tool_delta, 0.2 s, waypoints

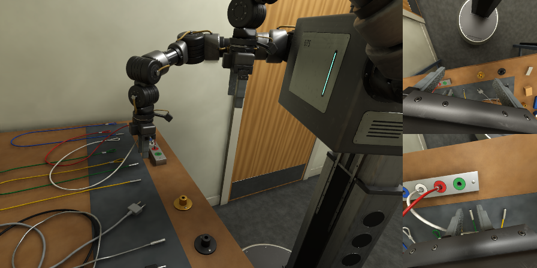R -176 416 692, -4 100 -3, 52 0 -86, 32. L 107 168 613, 0 100 0, 3 0 -100, 110. Base. Camera 1268, 3 43 90, 100 -8 0

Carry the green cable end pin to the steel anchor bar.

R468498519500505498492 L499501500500500500500 B500500500
